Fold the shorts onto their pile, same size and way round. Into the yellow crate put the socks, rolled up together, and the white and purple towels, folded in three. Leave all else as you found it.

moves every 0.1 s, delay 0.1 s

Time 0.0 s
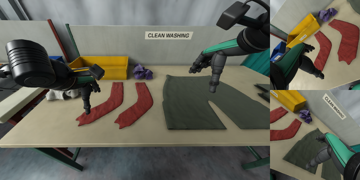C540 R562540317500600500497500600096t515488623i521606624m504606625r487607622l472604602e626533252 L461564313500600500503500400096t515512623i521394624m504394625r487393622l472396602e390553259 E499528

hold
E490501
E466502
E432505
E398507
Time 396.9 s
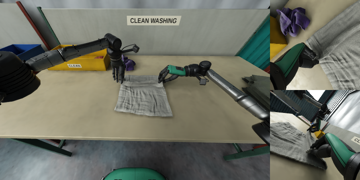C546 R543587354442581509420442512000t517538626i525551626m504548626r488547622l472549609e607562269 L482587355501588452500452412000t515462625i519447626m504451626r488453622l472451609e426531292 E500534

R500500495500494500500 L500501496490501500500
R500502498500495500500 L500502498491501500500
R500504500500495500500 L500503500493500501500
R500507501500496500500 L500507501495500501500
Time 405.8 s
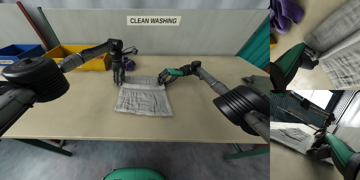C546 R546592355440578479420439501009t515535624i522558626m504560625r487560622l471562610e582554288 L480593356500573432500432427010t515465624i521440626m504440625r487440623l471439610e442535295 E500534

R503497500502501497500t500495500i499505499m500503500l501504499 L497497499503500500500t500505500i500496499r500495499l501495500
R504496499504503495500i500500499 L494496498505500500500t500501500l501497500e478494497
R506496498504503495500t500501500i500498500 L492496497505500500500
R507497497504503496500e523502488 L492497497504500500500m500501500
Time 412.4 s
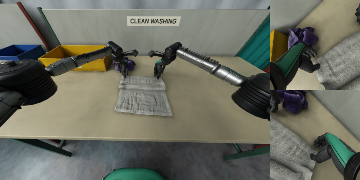C546 R543594378496599485492515598033t515523624i521571625m504571625r488572622l472573609e590543288 L484595381504599484492485402033t515477624i521429626m504429626r488429622l472427610e433537294 E500534

hold
hold
hold
R500500500499500500500t500505500i500495500m500495500r500494500l500495500 L500500499498500500500t500494500i500505500m500505500r500505500l500504500
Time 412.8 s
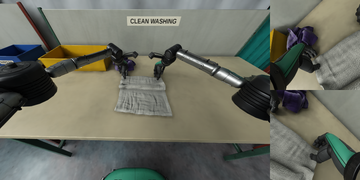C546 R543596378496599485491515599033t515523624i521571625m504571625r488572622l472573609e590544288 L484596381504599485492485401032t515477624i521429625m504429626r488429622l472427610e433537293 E500534

R500500499497500499500 L500499499497500500500
R500499499496500499500t500505500i500494500m500495500r500494500l501495500 L501500499497500501500t500494500i500506500m500506500r500505500l500504500
R500499498496500500500t500504500i500494500m500495500r500494500l501494500 L500500499497500501500t500495500i500506500m500506500r500505500l500505500
R500500499497500500500t500504500i500494500m500495500r500494500 L500500498496500500500t500496500i500506500m500506500r500505500l500505500
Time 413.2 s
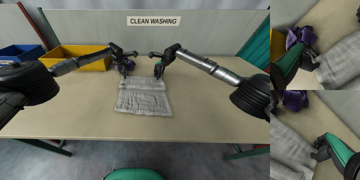C546 R543596378496598481492519598022t515528624i521565626m504566625r488565622l472567609e589544289 L484596381503598482492482402021t515471625i521435626m504435626r488434622l472431610e434537294 E500534

R499500498497500500500t500504500i500494500m500495500r500494500l500495500 L500499499496500500500t500496500i500506500m500506500r500505500l500506500
R499499498497500499500t500504500i500494500m500494500r500494500l500495500 L500500499497500501500t500495500i500506500m500506500r500505500l500506500
R500499499496500500500t500504500i500494500m500494500r500494500l500495500 L500500499497500501500t500495500i500506500m500506500r500505500l500506500
R500500499496500500500t500505500i500494500m500494500r500494499l500495500 L500500498497500500500t500494500i500506500m500506500r500505500l500506500
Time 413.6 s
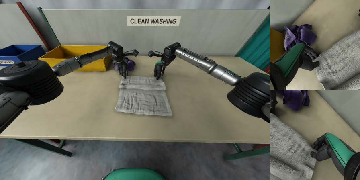C546 R543595377497597477492523597012t515532624i521558626m504559626r488558622l473561609e587543290 L484596380503597476493477403010t515467625i521442626m504442626r488440622l472438610e437537294 E500534

R500500499497500500500t500505500i500493500m500494500r500494499l500495500 L500500498496500500500t500494499i500507499m500506499r500505500l500506500
R500500498497500499500t500506500i500493499m500493499r500494500l500495500 L500500499496500500500t500493499i500507499m500506499r500505500l501506500
R500500498497500499500t500507499i500492498m500493499l500494500 L501500499497500500500t500492499i500507498m500507499r500505500l501506500
Rt500504499m500493499r500496500l500494500 Lt500497499i500507498r500505500l501506499
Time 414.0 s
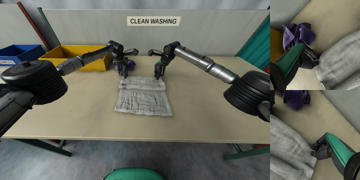C546 R543595376497596472492528596005t515533626i521553626m504553626r488550622l472554609e584543291 L484596379503596471492472404002t515465625i521447626m504448626r488447622l472446610e440537295 E500534

R500500500499500500500t500510497m500497498 Lt501488496i499508497m501504498r500506500
Rt501518494i499490496m501496497 Lt502479493i498512496m501506497
Rt502526491i498487495m501495496 Lt502473490i498514494m501507496l500501500
Rt502527490i498486494m501494497
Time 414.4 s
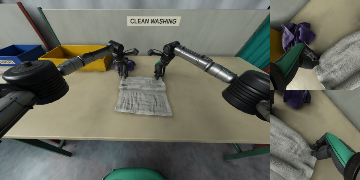C546 R543595376497595470492529595003t516534625i522551626m504551625r488547622l472549609e583542291 L484596379503596471493471405001t515465625i521448626m504450626r487453622l473451609e441537295 E500534

hold
Rt502525491
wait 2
R500497499 L500496499
R501493498501500500500e507494499 L499492498
R501487496502500500500 L499486497501500500500e490490499
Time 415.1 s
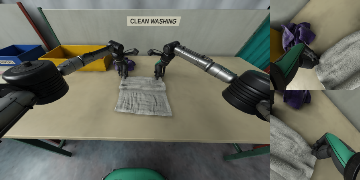C546 R543595376497595470492529595001t515536625i521552626m504551626r488547622l472549609e583542291 L484596379503596471493471405000t515464625i522448626m504449626r487453622l473451609e441537295 E500534

R501483495502500500500 L499483495502500500500
R500479493502500501500 L499479493503500500500
R501479491502500501500 L498480491503500500500
R501479490503500500500 L499480490503500500500
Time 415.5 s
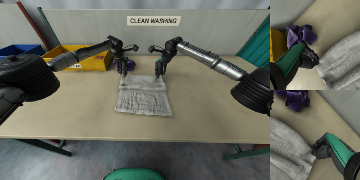C546 R543589374497596473492527596001t515536625i521553626m504551626r488547622l472549609e588539290 L484589377503596473493474404000t515464625i522448626m504449626r488453622l473451609e436533294 E500534

R501480489504500500500 L500480489503500500500
R500481487504500500500 L500481488504500499500
R500481486505500501500 L500480487505500499500
R500481485505500501500 L499481485505500499500
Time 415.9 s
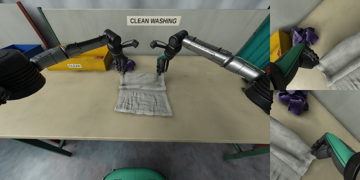C546 R543581370497598478492521597001t516536625i521553626m504551626r488547622l472549609e594537287 L484581373503598478493479403000t515464625i522448626m504449626r488453622l473451609e428530292 E500534

R501481483505500501500 L500482484505500500500
R501483482505500500500 L500483483505500500500e482489492
R500485482505500500500 L500485482505500500500
R500487481505500501500 L499487481505500499500
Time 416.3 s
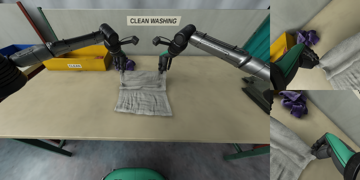C546 R543574364496599486492514599001t516536625i521553626m504551626r488547622l472549609e602536282 L484574367504599486493486401000t515463625i522448626m504449626r488453622l473451609e420526289 E500534

R500488481505500501500 L499489481505501499500
R500490480506500501500 L499489480506501499500
R500490479507500500500 L500490479507500499500
R500491478507500500500 L500491478507500499500
